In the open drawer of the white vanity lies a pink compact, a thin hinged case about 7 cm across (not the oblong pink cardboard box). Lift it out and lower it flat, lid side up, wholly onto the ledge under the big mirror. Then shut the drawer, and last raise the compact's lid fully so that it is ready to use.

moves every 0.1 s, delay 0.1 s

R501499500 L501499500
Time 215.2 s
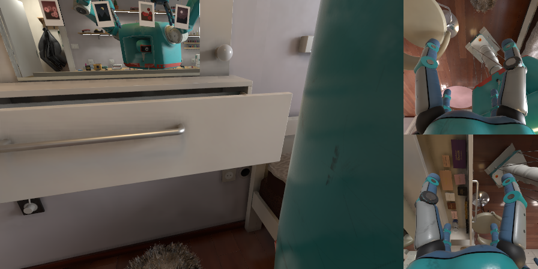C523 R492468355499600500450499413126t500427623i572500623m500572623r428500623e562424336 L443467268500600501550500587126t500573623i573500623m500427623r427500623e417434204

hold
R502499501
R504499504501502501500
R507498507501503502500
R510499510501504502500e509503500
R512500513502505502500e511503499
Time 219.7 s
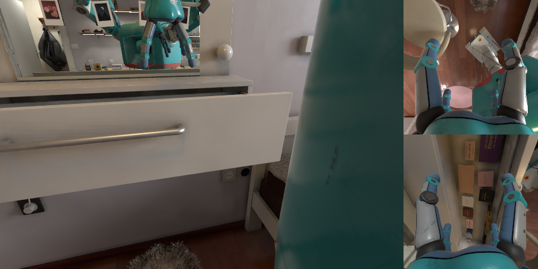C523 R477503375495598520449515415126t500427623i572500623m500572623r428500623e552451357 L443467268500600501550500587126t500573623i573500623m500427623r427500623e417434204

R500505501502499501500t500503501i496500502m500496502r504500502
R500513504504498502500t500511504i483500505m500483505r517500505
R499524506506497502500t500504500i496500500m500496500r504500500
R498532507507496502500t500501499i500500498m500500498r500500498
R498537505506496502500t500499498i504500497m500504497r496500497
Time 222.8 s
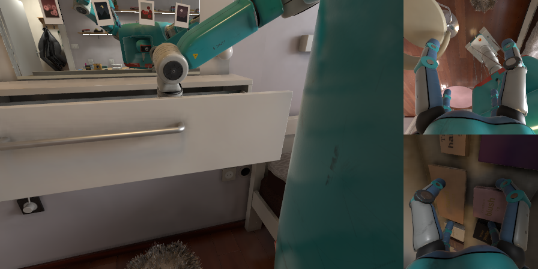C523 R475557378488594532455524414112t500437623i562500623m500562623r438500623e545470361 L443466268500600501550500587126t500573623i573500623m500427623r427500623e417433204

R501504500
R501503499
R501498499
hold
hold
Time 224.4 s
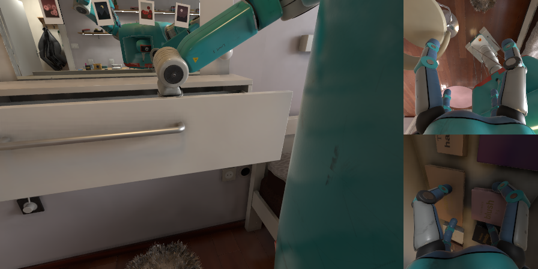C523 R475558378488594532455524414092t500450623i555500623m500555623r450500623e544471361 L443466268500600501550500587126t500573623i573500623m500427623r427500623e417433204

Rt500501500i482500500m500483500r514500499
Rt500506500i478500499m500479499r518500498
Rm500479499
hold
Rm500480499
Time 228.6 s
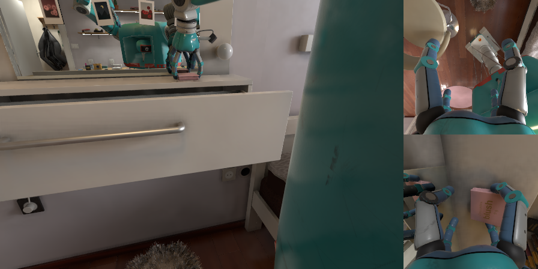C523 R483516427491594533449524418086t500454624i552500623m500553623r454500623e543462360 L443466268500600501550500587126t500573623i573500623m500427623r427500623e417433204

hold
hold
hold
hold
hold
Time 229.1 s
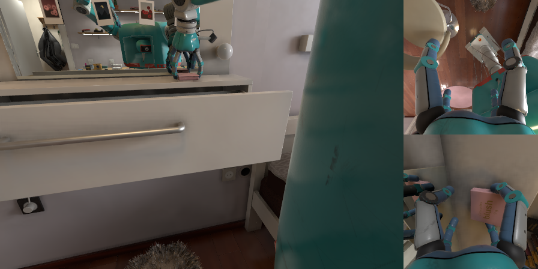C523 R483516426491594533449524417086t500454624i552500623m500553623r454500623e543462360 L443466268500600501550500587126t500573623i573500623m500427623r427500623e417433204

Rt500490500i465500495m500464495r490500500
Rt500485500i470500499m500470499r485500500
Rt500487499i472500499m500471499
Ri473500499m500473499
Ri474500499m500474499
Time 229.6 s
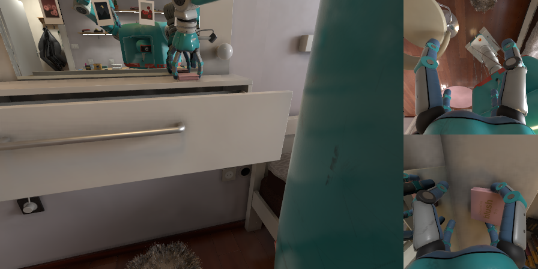C523 R483515426491594533449524417099t500441624i553500624m500553624r442500624e543462360 L443466268500600501550500587126t500573623i573500623m500427623r427500623e417433204

Rt500499500i476500500m500476500
Ri477500500m500478500
Ri479500500m500479500
Ri481500500m500481500
Ri482500500m500483500
Ri484500500m500484500
Ri485500500m500486500
Ri487500500m500488500
Ri488500500m500489500
Ri490500500m500491500
Ri491500500m500492500
Ri493500500m500494500
Ri494500500m500495500
Ri496500500m500497500
Ri497500500m500498500
Ri498500500m500499500
Ri499500500m500501500
Ri500500499m500502500
Ri501500499m500503500
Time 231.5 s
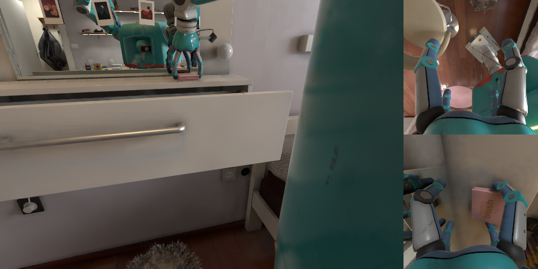C523 R483515426491594533449524417103t500438623i555500624m500555624r439500623e543462360 L443466268500600501550500587126t500573623i573500623m500427623r427500623e417433204

Ri502500499m500504499
Ri502500500m500505500
Ri503500500m500506499
Ri503500500m500507499
Ri503500500m500508499
hold
R500497499m500507499
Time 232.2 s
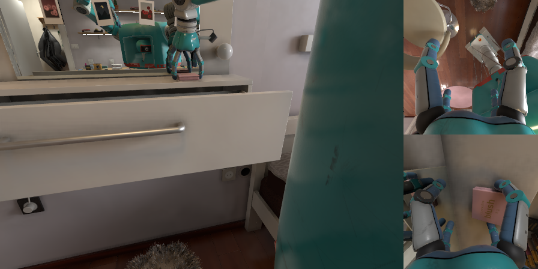C523 R484515426491594533449524417108t500438623i560500623m500559624r439500623e543462360 L443466268500600501550500587126t500573623i573500623m500427623r427500623e417433204

R500490499
R501481496t500501500m500502499
R504475490m500498500
R507477479t500502500i499500500m500498501
R510488465499501500500t500505501i493500501m500493502r506500501
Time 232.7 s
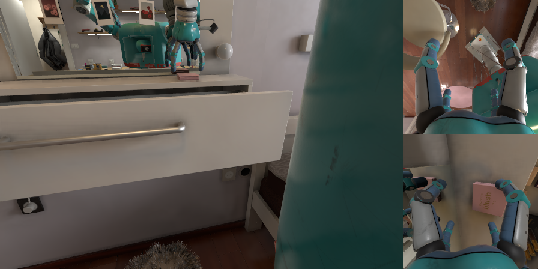C523 R484509424491594533449524417112t500439623i561500623m500564623r439500623e545459360 L443466268500600500550500587126t500573623i573500623m500427623r427500623e417433204

R512498455t500502500i498500500m500497500r502500500
R514502450t500502500i498500500m500496500r503500500
R514502449499500500500t500502499i498500499m500497499r503500499
R514501449t500502500m500496500
R513501449498500499500t500503500i496500500m500496500r503500500
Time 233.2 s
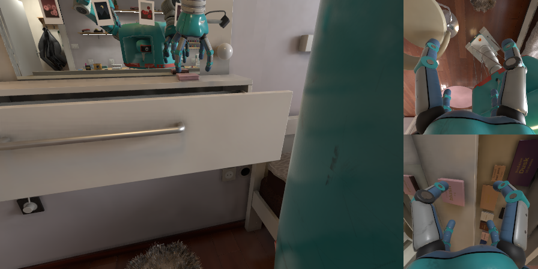C523 R491507399491594533448524418101t500443623i557500623m500557623r444500623e562453356 L443466268500600500550500587126t500573623i573500623m500427623r427500623e417433204

R513502449t500503500m500496500r502500500
R513502449498500500500t500502500i494500500m500495500r506500500
R514502449i498500500m500498500r502500500
R513502450t500503500i496500500m500496500r503500500
R512503453498500500500t500504500i498500500r502500500
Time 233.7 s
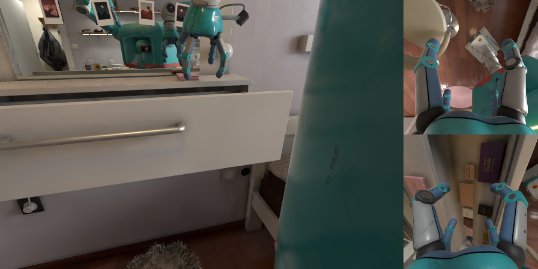C523 R497509374492595531449523417093t500446623i552500623m500552623r449500623e574450350 L443466268500600500550500587126t500573623i573500623m500427623r427500623e417433204

R510509462t500504500
R506519478t500502500i495500500m500496500r505500500
R503524491i499500500m500499500r501500500
R501522498t500502500i494500500m500495500r505500500
R500515500t500501500i501500500m500501500r499500500
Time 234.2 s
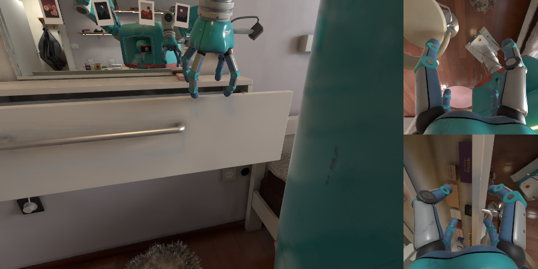C523 R502518358492595530448522417085t500450623i548500623m500548623r452500623e576449349 L443466268500600501550500587126t500573623i573500623m500427623r427500623e417433204

R500506500
hold
R501499500
hold
R500499501
R499499505
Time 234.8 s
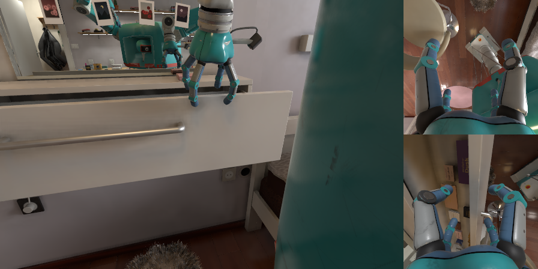C523 R501521358492595530449522417084t500451623i549500623m500549623r451500623e575450350 L443466268500600501550500587126t500573623i573500623m500427623r427500623e417433204

R498499508
R498499510
R498498510501500500500t500502500i497500500m500497500r503500500
R498498511503500500500t500506500i491500500m500491500r509500500
R497498515507500502500t500510500i485500499m500485499r514500499
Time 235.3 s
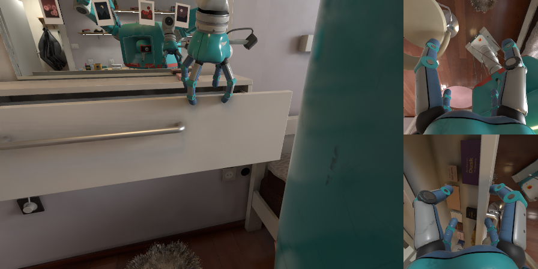C523 R500521363492595530449522417084t500452623i549500623m500550623r453500623e575450350 L443466268500600501550500587126t500573623i573500623m500427623r427500623e417433204

R495499520511500503500t500511499i481500498m500481498r516500498
R494499524514500504500t500505500i488500499m500488499r507500499
R494499526516500504500t500503499i490500498m500491498r505500499
R494499527517500504500t500498500i499500500m500499500r498500501
R493499527517500505500t500495500i503500500m500504500r494500501
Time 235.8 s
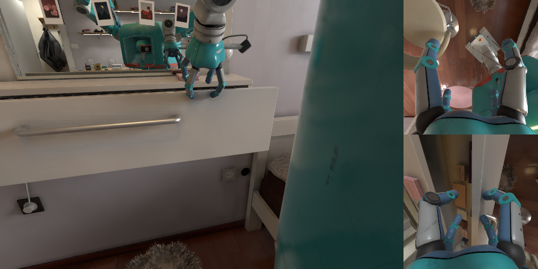C523 R498521373488587548447535423060t500462623i535500622m500536622r467500622e573452351 L443466268500600501550500587126t500573623i573500623m500427623r427500623e417433204

R493499527517500505500i504500501m500504501
R494499526517500504500r496500500
R494499526516500504500
R494499525515500504500
R495500521513500504500t500509500i490500499m500490499r509500499e492504504
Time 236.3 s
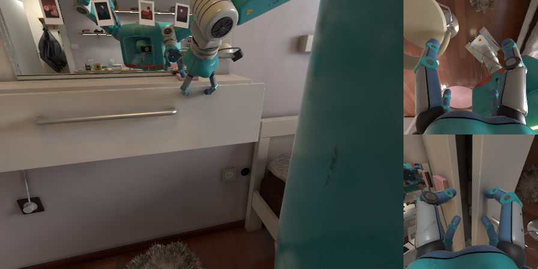C523 R493520389481565574443554438069t500458623i539500623m500540623r461500623e570455354 L443466268500600501550500587126t500573623i573500623m500427623r427500623e417433204

R497500516511500503500t500510499i488500498m500489498r511500498e493504504
R497498511507499502500t500511499i487500498m500487498r512500498
R499500508503500501500t500510498i486500497m500487497r512500497
R499499507t500510498i487500497m500488497r511500497
R498498507t500510498i487500496m500488497r511500497
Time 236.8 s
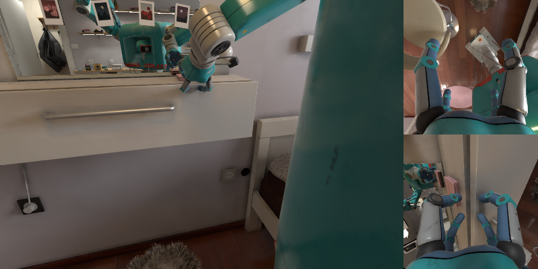C523 R491521396478553582441560446041t500472621i526500621m500526621r476500620e567458355 L443466268500600501550500587126t500573623i573500623m500427623r427500623e417433204

R498498506t500508498i488500497m500490497r509500498
Rt500506498i490500497m500492498r508500498
Rt500505499i493500498m500493498r506500499
Rt500505500i494500499m500495500r505500500
Rt500493505i512500506m500511506r488500506
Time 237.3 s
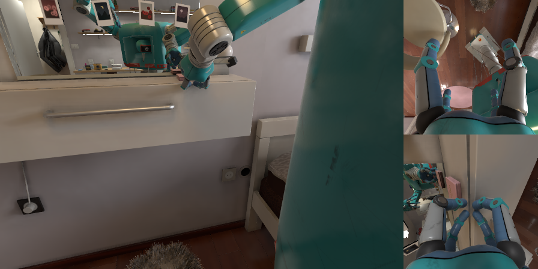C523 R491520398478553582441560446017t500483619i512500617m500513617r488500617e567458355 L443466268500600501550500587126t500573623i573500623m500427623r427500623e417433204

hold
R501499501t500492503m500513505
R500500503i508500503
R500499503t500499500i504500501
R500499503
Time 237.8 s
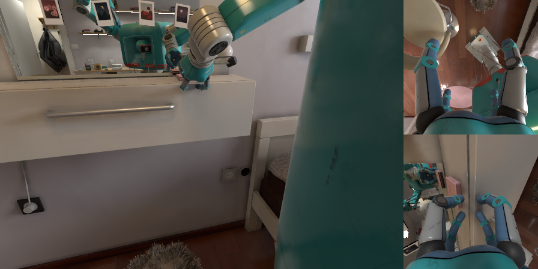C523 R491520399478553582441560446036t500475623i524500623m500525623r476500623e567458355 L443466268500600501550500587126t500573623i573500623m500427623r427500623e417433204

R500499504i503500501m500499500
R500499504m500499500
R500499503
R500499504
R500499505
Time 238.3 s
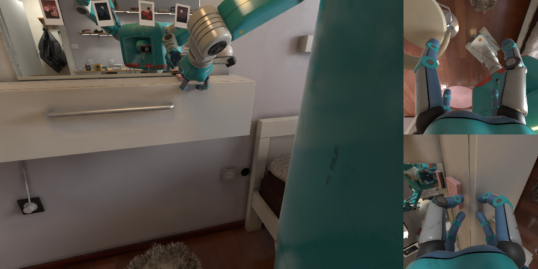C523 R490520400478553582441559445037t500475623i526500623m500525623r475500623e567458356 L443466268500600501550500587126t500573623i573500623m500427623r427500623e417433204

R500499500
R501499500
Ri499500500
Rm500499500
hold
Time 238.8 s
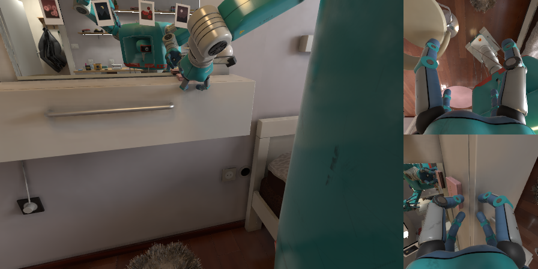C523 R490520399478553582441560446037t500475623i526500624m500525623r475500623e567458356 L443466268500600501550500587126t500573623i573500623m500427623r427500623e417433204

hold
R506494499
R510489498501500499500i499500499
R508485501
R502484507500499500500
R498492516500499500500m500501500
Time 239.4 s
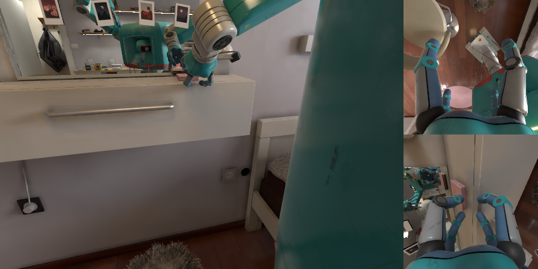C523 R493517400479553582441561446036t500475623i525500623m500524623r475500623e570456354 L443466268500600501550500587126t500573623i573500623m500427623r427500623e417433204

R496501522500499500500
R495505520
R496503516
R497501513
R498500512
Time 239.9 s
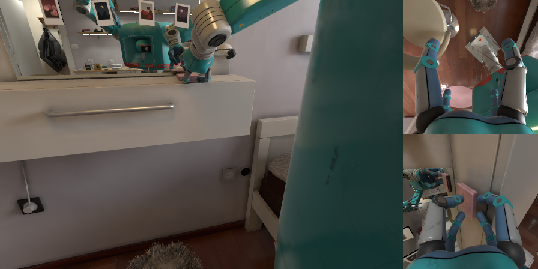C523 R491516408477553582442560445036t500475623i525500623m500525623r475500623e568457355 L443466268500600501550500587126t500573623i573500623m500427623r427500623e417433204

R497501514i501500501
R496501516
R496501517
R497501518
R497501517
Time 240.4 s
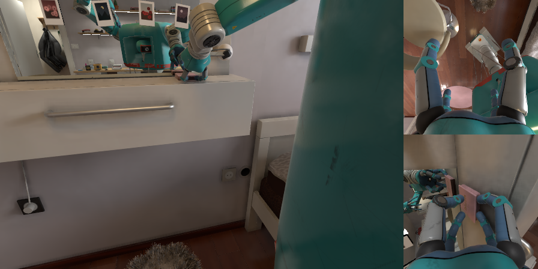C523 R489516416477553582442560445036t500475623i524500623m500524623r475500623e566459356 L443466268500600501550500587126t500573623i573500623m500427623r427500623e417433204

R497501514
R498501510m500502501
R499501507
R499501505
R499501505
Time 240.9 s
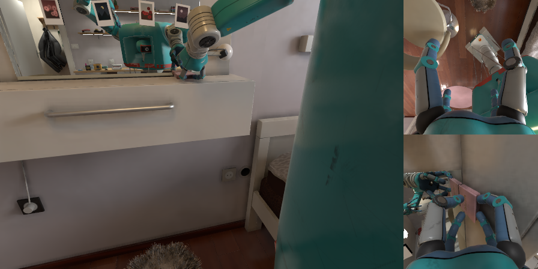C523 R487516423477553582442560445036t500475623i524500623m500524623r475500623e563460357 L443466268500600501550500587126t500573623i573500623m500427623r427500623e417433204

Ri502500501m500502501
hold
hold
R500500505502500497500
R499500505503500493500
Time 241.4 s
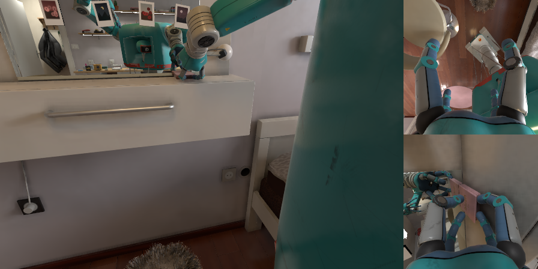C523 R487516424478554581443560445036t500475623i525500623m500524623r475500623e562460358 L443466268500600501550500587126t500573623i573500623m500427623r427500623e417433204

R499500505503500491500m500503501
R499500505504499491500
R499500505504499490500i499500500
R499500506503498490500i497500500m500504501
R500500506503497490500m500505501
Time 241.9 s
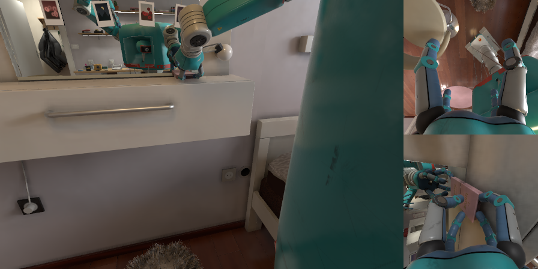C523 R485515423485553583454571446034t500475623i529500624m500523623r475500623e559461359 L443466268500600501550500587126t500573623i573500623m500427623r427500623e417433204

R500500506504497490500i494500499
R500500506503497490500i493500499m500506502
R500501507503497491500i492500499m500507502
R500501507i492500499
Ri491500499m500508502
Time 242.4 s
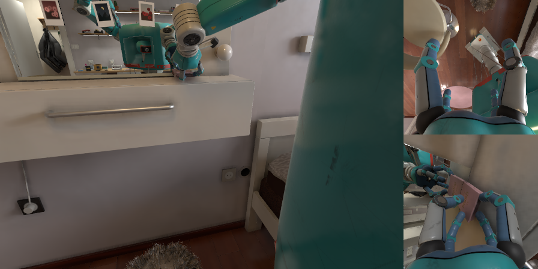C523 R485515423489553584468578447034t500475623i529500624m500523623r475500623e556462360 L443466268500600501550500587126t500573623i573500623m500427623r427500623e417433205

Ri490500498
Ri489500498m500508502
Ri488500498m500509502
R501502507501499502500
R502503507500500505500i487500497m500509502
R502503507500500508500i487500497m500509502
R502503506499500509500i487500497
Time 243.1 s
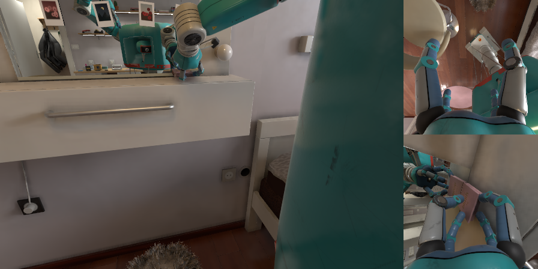C523 R485515423489553584464577446035t500475623i527500623m500524623r475500623e557462359 L443466268500600501550500587126t500573623i573500623m500427623r427500623e417433205

R501503505499500509500
R501503505499500509500m500508501
R501503504499500509500
R500503503499501509500i492500499
R500503502499501509500
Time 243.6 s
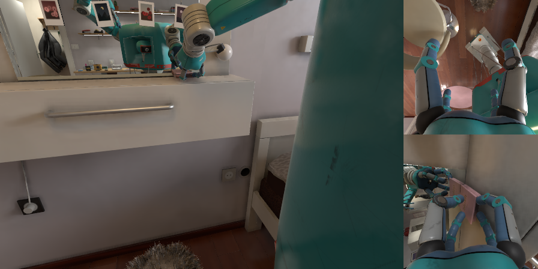C523 R487515423482554582451567445037t500475623i522500622m500525623r475500623e561461358 L443466268500600501550500587126t500573623i573500623m500427623r427500623e417433204

R500502501499501508500i495500500
R500502502500503505500i496500500e499498500
R499501502500504502500i498500500m500507501
R498501504i499500500m500506501
R498501505i500500499
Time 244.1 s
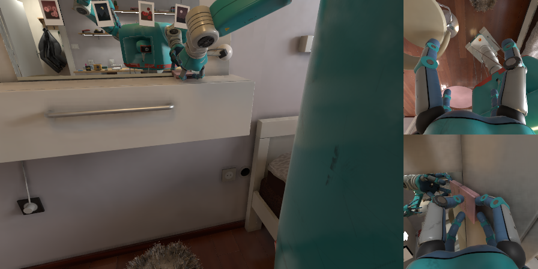C523 R487516423480553582441560447038t500475623i520500623m500527624r475500623e562460358 L443466268500600501550500587126t500573623i573500623m500427623r427500623e417433204

R499501505501500500500i500500499m500505501
hold
Ri500500501m500504501
Ri501500501
Rm500503501
R499501505502500497500i502500501
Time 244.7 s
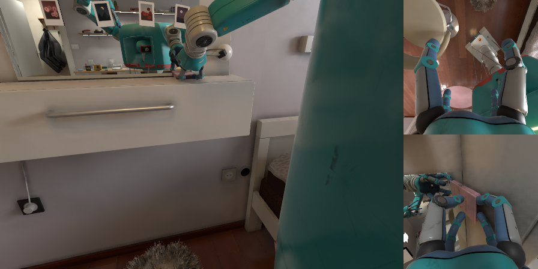C523 R487516424480554582440560446038t500475623i522500622m500527623r475500623e561460358 L443466268500600501550500587126t500573623i573500623m500427623r427500623e417433204

R498500505503500494500m500502501
R498500505503500493500i502500501
R498500505503501492500i501500501m500502501
R498500505504501491500m500502501
R498501505504500491500
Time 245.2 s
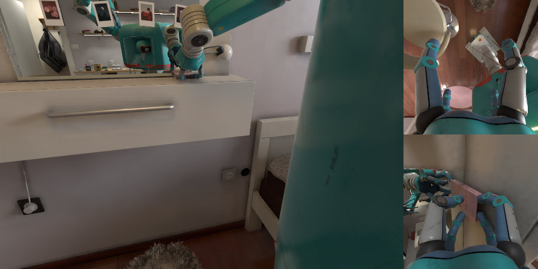C523 R486515424485553583447566448037t500475623i525500623m500526623r475500623e559461359 L443466268500600501550500587126t500573623i573500623m500427623r427500623e417433204

R499501506504500491500m500502501
R499501506504500491500
R499501506503499491500
R499502506503498491500i497500499m500502502
R500502506503498491500
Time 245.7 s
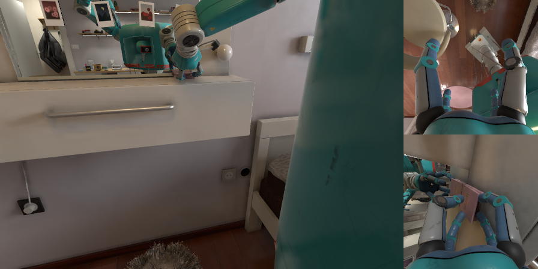C523 R485515423491552585457575450037t500475623i527500624m500525623r475500623e555462360 L443466268500600501550500587126t500573623i573500623m500427623r427500623e417433205

R500502507503499492500i496500499
R500502507503500495500
R501503507i495500499
R501503507502500499500
Ri495500498
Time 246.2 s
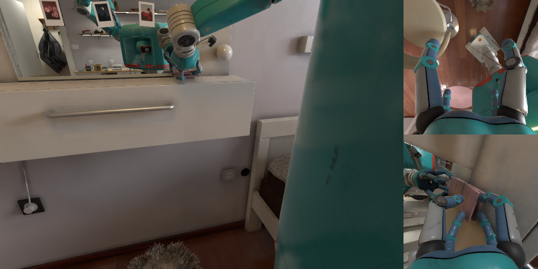C523 R485514423495551586468580450037t500475623i526500624m500525624r475500623e553462360 L443466268500600501550500587126t500573623i573500623m500427623r427500623e417433205

hold
Rm500502501
hold
hold
R502502506501497499500
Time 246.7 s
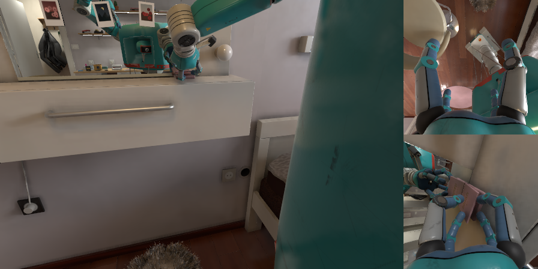C523 R485514423494551586468580450037t500475623i524500622m500525623r475500623e553462360 L443466268500600501550500587126t500573623i573500623m500427623r427500623e417433205

R502500505499493499500i498500500
R502497503497491500500
R502495501496490501500t500502500m500499500r501500500
R501493500496495505500i500500501m500497499
R499493500496503510500t500502500m500496499r502500500
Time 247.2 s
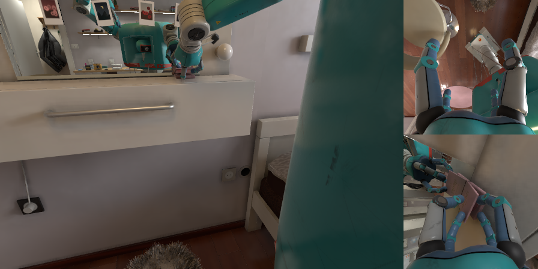C523 R485513423483556581474577441037t500476623i522500623m500526624r476500623e559460358 L443466268500600500550500587126t500573623i573500623m500427623r427500623e417433204

R498494501496508513500m500497499
R498495502495509514500t500502500i499500500m500497500r502500500
R498494502495509514500t500504499i495500498m500495498r504500499
R499493503495508513500t500507497i489500496m500490496r509500496
R498493504495506508500t500509497i486500495m500487495r512500495
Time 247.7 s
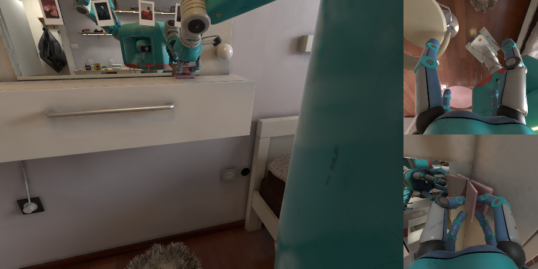C523 R484511424480559579449562441027t500480623i521500623m500521623r479500623e560459358 L443466268500600501550500587126t500573623i573500623m500427623r427500623e417433204

R498492506495503503500t500506498i491500497m500492497r508500497
R498492507495501501500t500504499i493500498m500494498r506500498
R499492507495500500500t500503499i495500498m500495499r505500499
R500493504496500499500i497500499m500497500r503500500
Ri497500499r504500499
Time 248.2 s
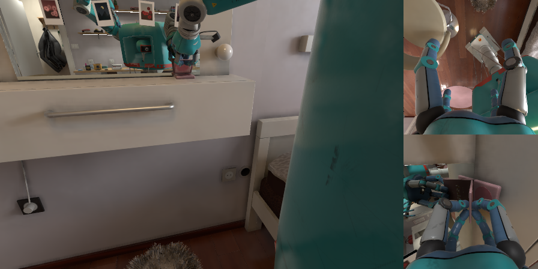C523 R482507428480565574444554437009t500488620i510500619m500510619r489500619e558459358 L443466268500600501550500587126t500573623i573500623m500427623r427500623e417433204

R502498496498500499500t500502500i496500499m500497499
R503497490496500499500t500503499i495500498m500496498r505500498
R504495486495500499500
R505495485495500498500r505500498
R505495484494500498500i495500497m500495497
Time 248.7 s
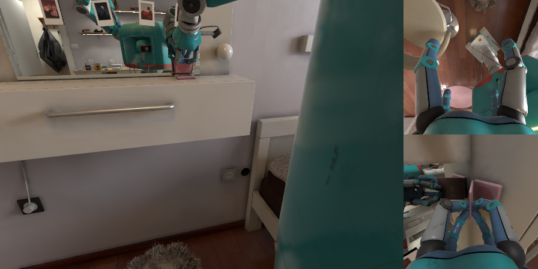C523 R484506423482570569445551434008t500489620i510500620m500510620r489500620e559457358 L443466268500600501550500587126t500573623i573500623m500427623r427500623e417433204

R504494485493500498500r506500497
R503494489492500498500i494500497
R502494495491500498500t500503499
R500495500491500498500
R500495504491500498500
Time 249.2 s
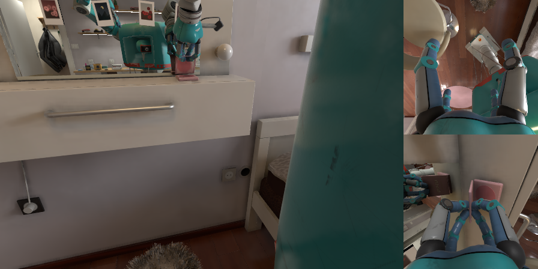C523 R485504418485580558447543427007t500489620i509500620m500510619r489500620e560456357 L443466268500600501550500587126t500573623i573500623m500427623r427500623e417433204

R500495505491501497500e487498502
R499495505492501498500
R499496503495500499500
hold
hold
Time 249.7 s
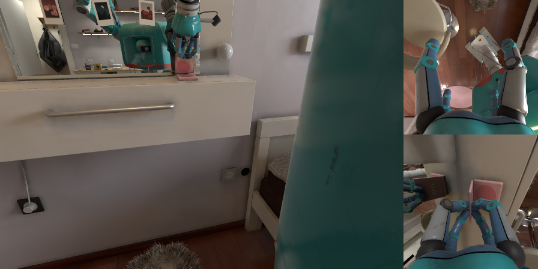C523 R484503420488587547448535422007t500489621i509500620m500510619r489500620e554455358 L443466268500600501550500587126t500573623i573500623m500427623r427500623e417433204

Rt500502499i495500498m500496498r505500497
Rt500501499i498500499m500498499r502500499
Rt500499500i501500500m500501500r499500500
Rt500498500i502500500m500502500r498500500
Rt500497500i503500500m500503500r497500500
Rt500497500i503500500m500503500r497500500
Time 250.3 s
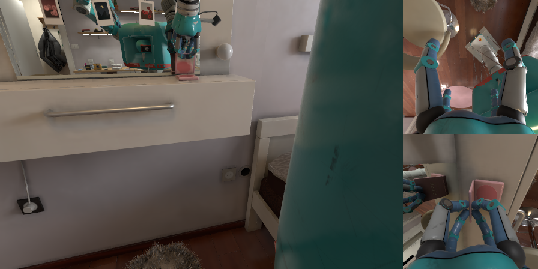C523 R484503420488587547448535422010t500487621i511500620m500511620r488500620e554455358 L443466268500600501550500587126t500573623i573500623m500427623r427500623e417433204

hold
Rt500497501i504500501m500503501r497500501
Rt500494501i507500502m500507502r494500502
R502496498503500501500t500491502i511500503m500510503r491500503
R502494495507500502500t500495501i507500502m500507502r494500502
R502491493509499502500t500493501i509500501m500509502r492500501
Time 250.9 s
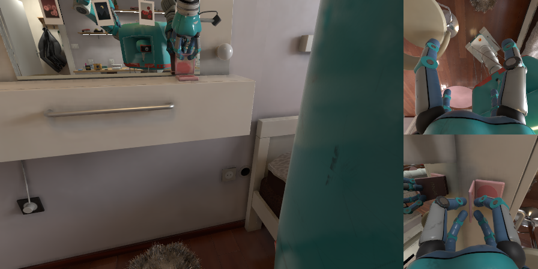C523 R485503420487586549448536423026t500479622i519500622m500519621r481500622e555455358 L443466268500600500550500587126t500573623i573500623m500427623r427500623e417433204

R502490492510499503500t500497501i504500501m500505501r496500501
R503491491511500503500t500494501i506500501m500507501r493500501
R504494490512500503500t500496500i504500500r495500500
R504500487511500503500
R505507484511500503500i502500500
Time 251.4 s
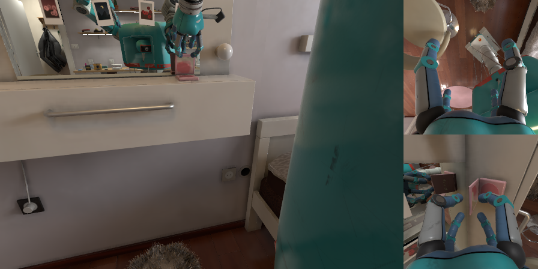C523 R486499416483574564446548431043t500471623i528500623m500528623r472500623e563453355 L443466268500600500550500587126t500573623i573500623m500427623r427500623e417433204

R505512485511500503500
R504514488510499503500
R501515497507499502500
R498515507505500501500
R497515512503500501500
